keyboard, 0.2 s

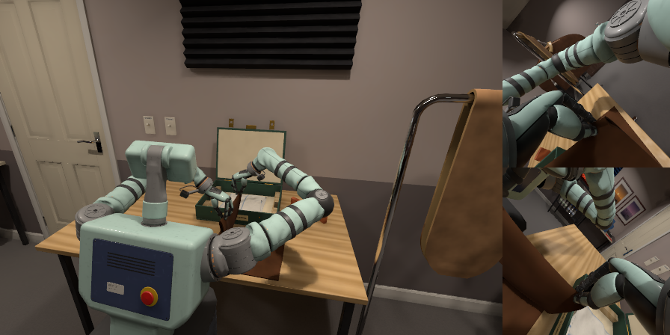R -52 480 928, -12 99 5, -97 -13 22, 0, tips 13 29 106, 19 41 105, 4 42 106. L -88 479 736, 16 98 -8, -97 17 14, 0, tips 11 -30 105, 18 -42 105, 2 -42 104. Base. Camera 703, 0 37 93, 100 -1 0

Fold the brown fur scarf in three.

R> d33 f19 s7 l1 x1 L> d33 f20 s7 l2
